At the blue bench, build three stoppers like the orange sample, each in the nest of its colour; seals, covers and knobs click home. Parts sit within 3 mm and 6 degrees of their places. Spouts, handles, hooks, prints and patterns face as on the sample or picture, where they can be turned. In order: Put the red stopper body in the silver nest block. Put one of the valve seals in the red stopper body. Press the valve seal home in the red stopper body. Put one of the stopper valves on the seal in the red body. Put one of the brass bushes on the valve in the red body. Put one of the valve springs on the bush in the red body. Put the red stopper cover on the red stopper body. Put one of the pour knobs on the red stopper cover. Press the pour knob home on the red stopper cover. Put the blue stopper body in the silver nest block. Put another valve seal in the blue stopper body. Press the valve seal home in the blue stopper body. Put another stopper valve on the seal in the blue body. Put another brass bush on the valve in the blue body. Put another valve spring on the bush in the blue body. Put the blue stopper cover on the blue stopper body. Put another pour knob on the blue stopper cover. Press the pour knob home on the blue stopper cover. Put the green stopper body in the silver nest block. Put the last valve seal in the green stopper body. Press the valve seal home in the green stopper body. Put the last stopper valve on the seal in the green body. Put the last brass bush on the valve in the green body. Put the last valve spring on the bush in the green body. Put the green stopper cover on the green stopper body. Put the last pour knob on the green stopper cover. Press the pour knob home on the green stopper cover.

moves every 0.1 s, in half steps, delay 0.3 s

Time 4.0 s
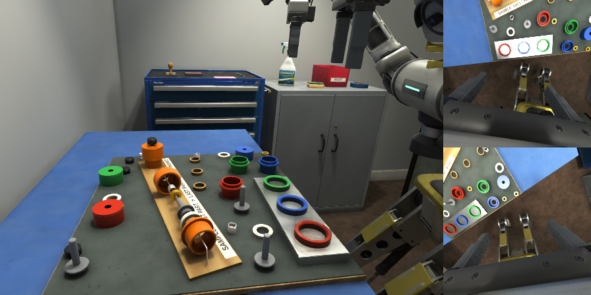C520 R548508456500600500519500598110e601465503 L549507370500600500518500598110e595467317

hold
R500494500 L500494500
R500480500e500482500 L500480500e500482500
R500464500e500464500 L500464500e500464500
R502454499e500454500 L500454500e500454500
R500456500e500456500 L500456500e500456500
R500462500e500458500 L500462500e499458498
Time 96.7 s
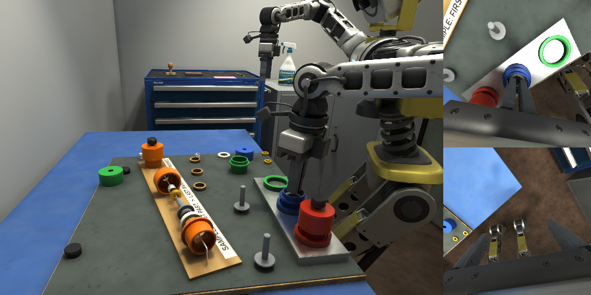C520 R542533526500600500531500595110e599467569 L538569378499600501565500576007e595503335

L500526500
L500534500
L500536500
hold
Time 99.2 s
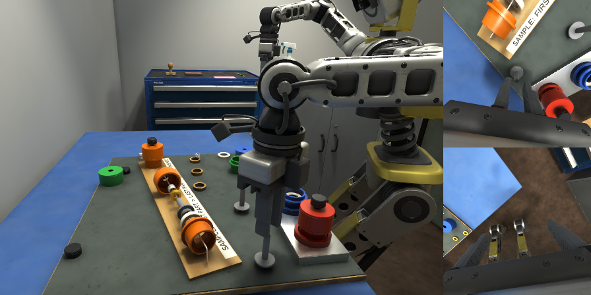C520 R542533526500600500531500595110e599467569 L519566342500600500565500576023e591505335

L500528500
L500534500
L500530500500500500493
L500522500
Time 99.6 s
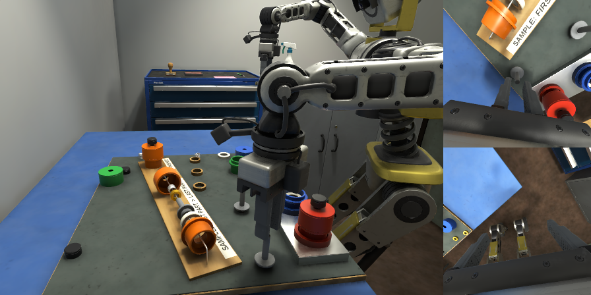C520 R542533526500600500531500595110e599467569 L519569342500600500565500576023e591505335

L500514500
hold
hold
L500500500500500500484
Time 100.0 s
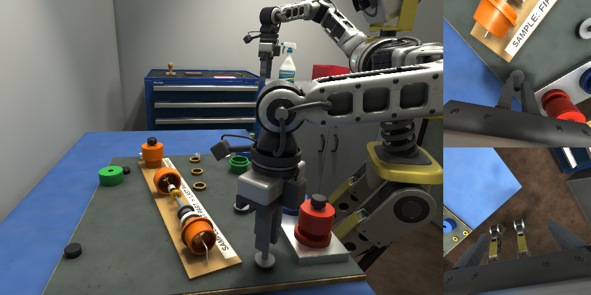C520 R542533526500600500531500595110e599467569 L519574342500600500564500576016e590505335

hold
hold
hold
hold
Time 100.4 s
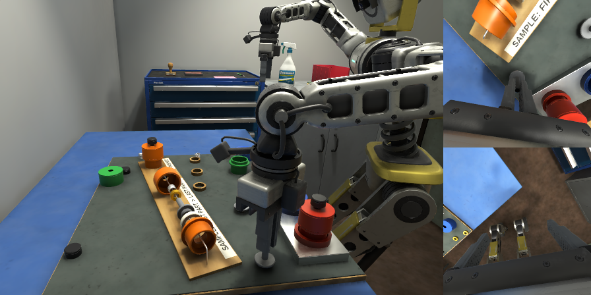C520 R542533526500600500531500595110e599467569 L519574342500600500564500576009e590505335

hold
L502480506
L506460513
L513446525
L520442539
L528442554
L536450565e522502499
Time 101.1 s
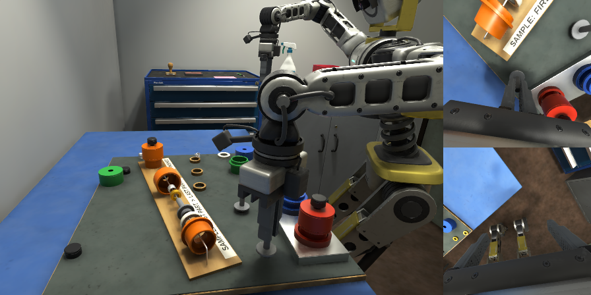C520 R542533526500600500531500595110e599467569 L520568344500600500564500576009e591505335

L543466578e517504500
L546482585e514502500
L546500585e507502500
L544512579
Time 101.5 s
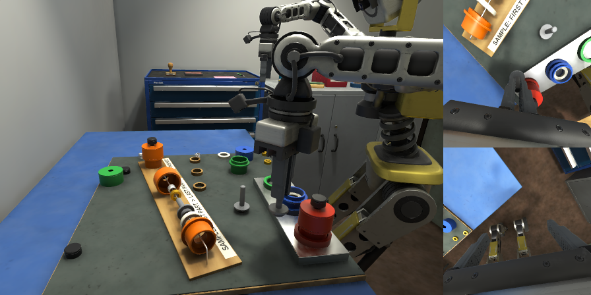C520 R542533526500600500531500595110e599467569 L527557356500600500564500576009e595504335

L535518563
L525518546
L513512525
hold
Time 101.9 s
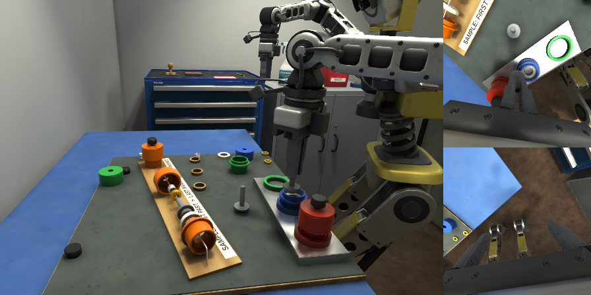C520 R542533526500600500531500595110e599467569 L536557373500600500564500576009e597504335

hold
L500500500
L500502500
L500510500
L500520500
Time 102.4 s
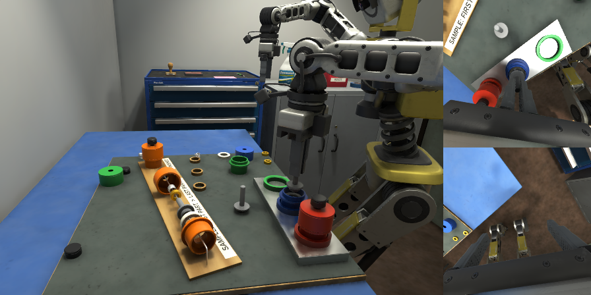C520 R542533526500600500531500595110e599467569 L538559378500600500564500576009e597504335

L500524500
L500522500
L500520500
L500518500
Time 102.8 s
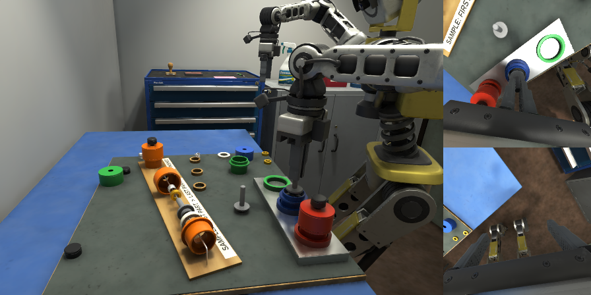C520 R542533526500600500531500595110e599467569 L538563378500600500564500576009e596504335

L500520500
L500520500
L500520500
hold
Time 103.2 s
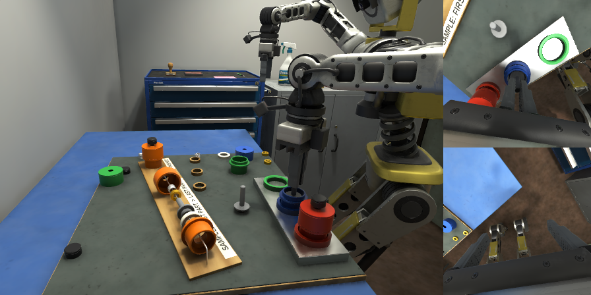C520 R542533526500600500531500595110e599467569 L538565378500600500564500576009e596503335

hold
L500512500
L500504500500500500514
L500502500
hold
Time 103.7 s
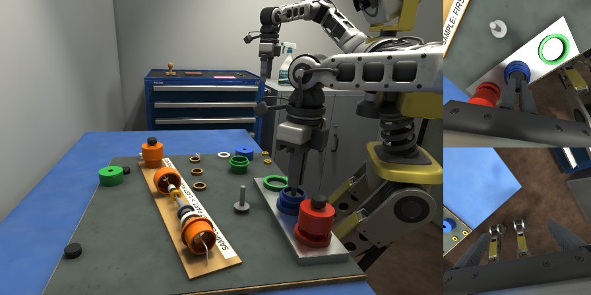C520 R542533526500600500531500595110e599467569 L538565378500600500564500576009e596503335

hold
L500496500
L500480500
L500464500
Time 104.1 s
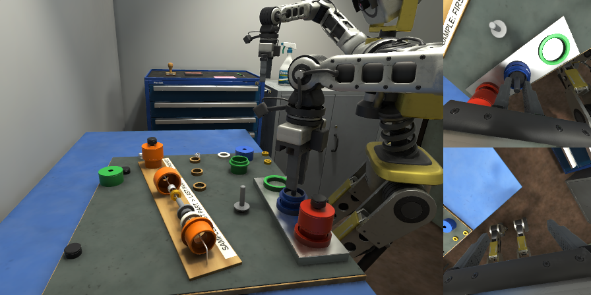C520 R542533526500600500531500595110e599467569 L538566378500600500564500576023e596503335

L500460510e494510499
L499466523
L498480543
L499492564
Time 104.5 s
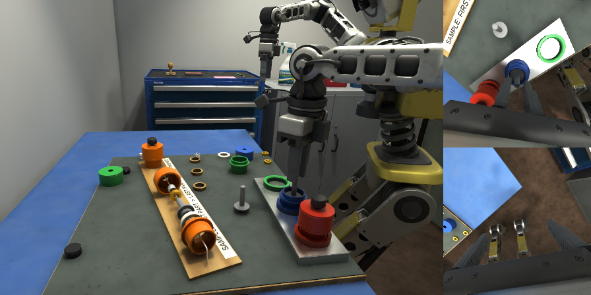C520 R542533526500600500531500595110e599467569 L538560379500600500564500577023e596504335

L498504584
L499512599502500499512
L498522604
L498526604
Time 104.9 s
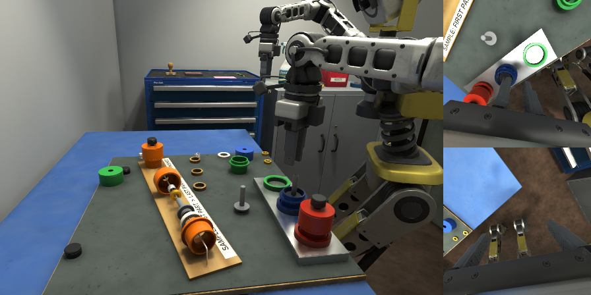C520 R542533526500600500531500595110e599467569 L538557389500600500564501576023e589505335

L499530606
L499534606e381532577
L499538606
L498536604
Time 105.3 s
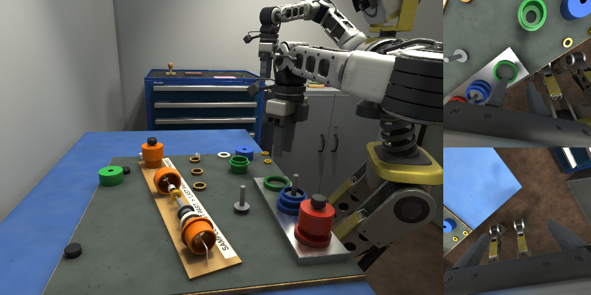C520 R542533526500600500531500595110e599467569 L537562414500600500565500576035e557512345

L499536606
L499536606
L498534602
L498530594
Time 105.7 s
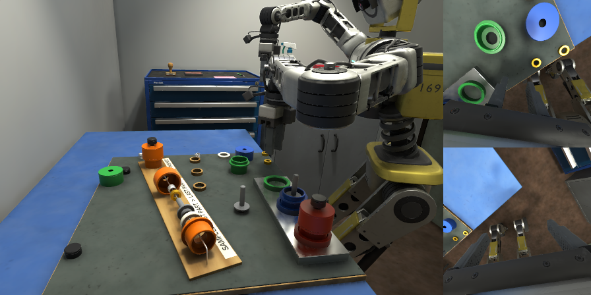C520 R542533526500600500531500595110e599467569 L537570437500600500564500577035e536520365

L499526574
L499520554
L500510527
hold
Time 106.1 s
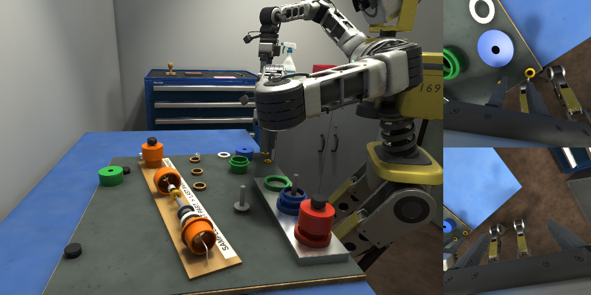C520 R542533526500600500531500595110e599467569 L536577456500600500564500577035e526527385

L500500500
hold
L500502500
L500508500
L499516498500500500494
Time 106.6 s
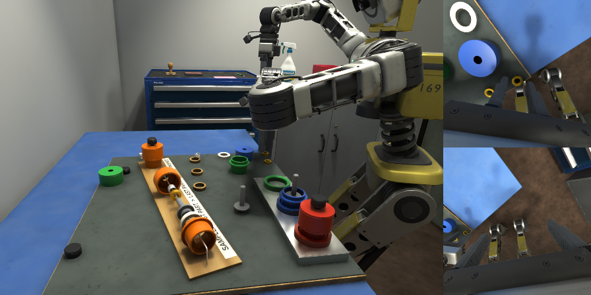C520 R542533526500600500531500595110e599467569 L537578460500600500564500576035e525528389

L500518500
L500514500
hold
hold
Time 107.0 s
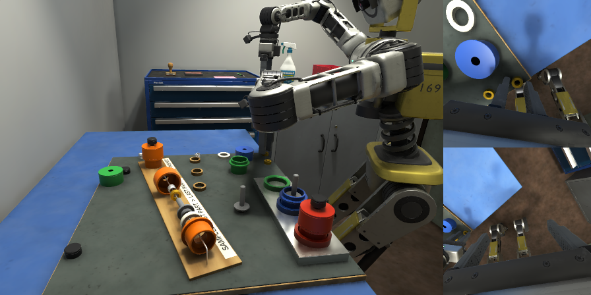C520 R542533526500600500531500595110e599467569 L536581460500600500564500576029e526529388

L500500500500500500494
hold
L500500500500500500494
hold
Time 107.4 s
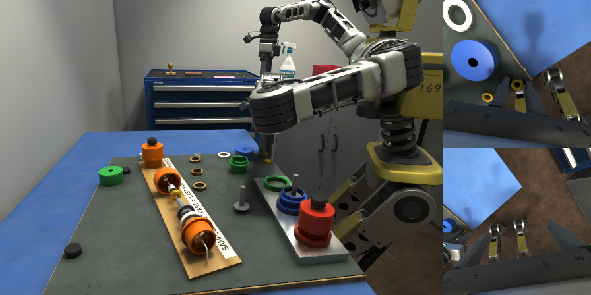C520 R542533526500600500531500595110e599467569 L536582460500600500564500576023e526530388

hold
hold
L500474486500500500494e499480488
L501446470e500464473
L501424453
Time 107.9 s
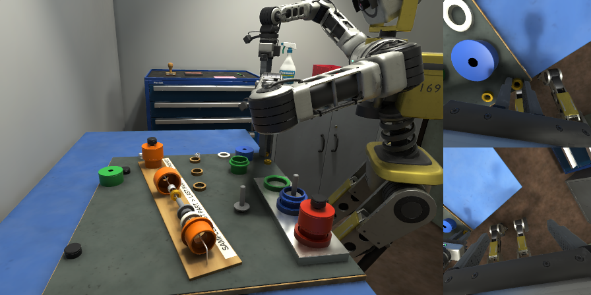C520 R542533526500600500531500595110e599467569 L536582460500600500564500576021e526530388

L501418438
L501424421
L500436407
L502446398
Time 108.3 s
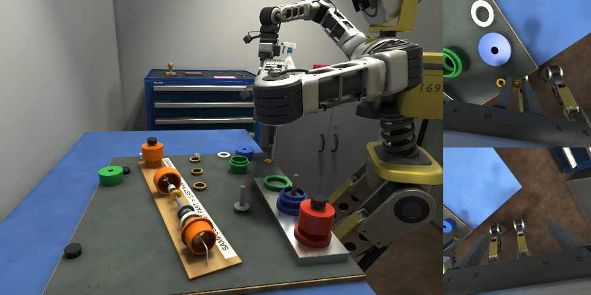C520 R542533526500600500531500595110e599467569 L537567451500600501564499577021e527521379

L502452396
L501464394
L501476394
L501488394
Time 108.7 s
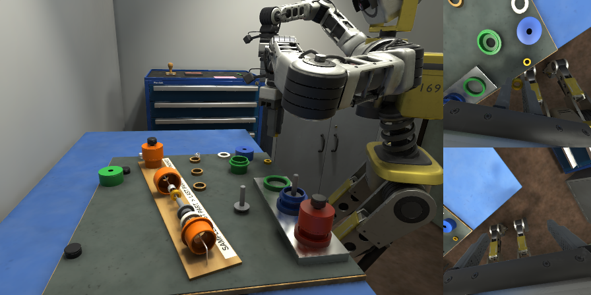C520 R542533526500600500531500595110e599467569 L537555430500600501564499576021e540514358

L501498394
L501508394
L502512396
L502516398e615486475
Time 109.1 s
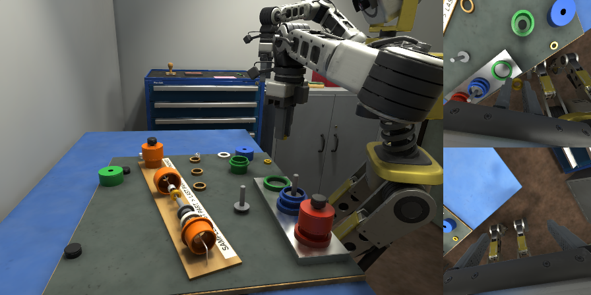C520 R542533526500600500531500595110e599467569 L538552407500600501564499576021e565509341

L501518404e600486488
L500516424e573490495
L501512446
L499506471
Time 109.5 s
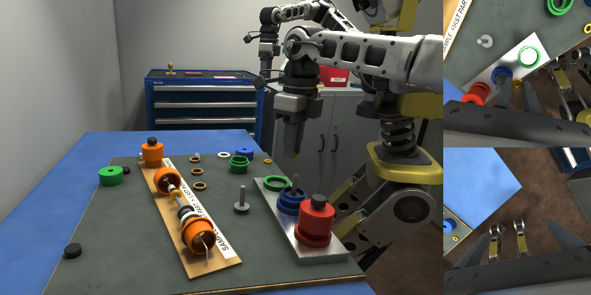C520 R542533526500600500531500595110e599467569 L538555385500600501564499577021e590505335

L500504490
hold
hold
hold
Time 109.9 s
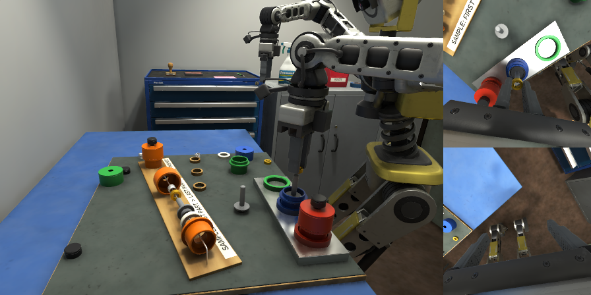C520 R542533526500600500531500595110e599467569 L538557378500600500564500576021e597504335

hold
L501504502
L501510502
L500516500
L498520501
L500532500
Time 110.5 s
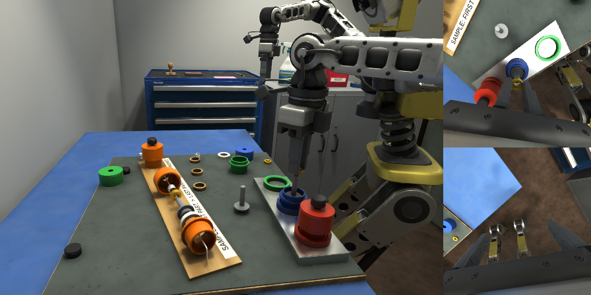C520 R542533526500600500531500595110e599467569 L538558378500600500564500576021e597504335

L500542500
L500538500
L500526500
L500516500
